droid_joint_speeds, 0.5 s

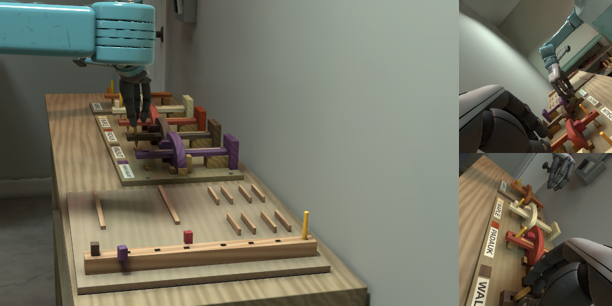R joints 99 20 -98 109 61 -48 41, 451 70 87, 6 7 -100, 50 86 9, 19, tips 15 30 124, 24 64 125, 6 64 125. L joints 70 52 -30 47 124 -107 -84, 516 385 164, 4 -53 -85, -7 84 -53, 5, tips 16 -37 125, 21 -56 125, 4 -57 125. Torso joints 272. Base. Camera 232 -1303 424, 29 92 -28, 96 -29 4

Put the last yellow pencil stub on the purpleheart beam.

[0.09, 0.29, 0.08, 0.17, 0.11, -0.12, 0.01, 0.80, 0.000, 0.000, 0.000, 0.000, 0.000, 0.000, 0.000, 0.000, 0.000, 0.00, 0.00, 0.00, 0.00, 0.00, 0.00, 0.00, 0.94, 0.000, 0.000, 0.000, 0.000, 0.000, 0.000, 0.000, 0.000, 0.000, 0.000, 0.000, 0.000, 0.000]
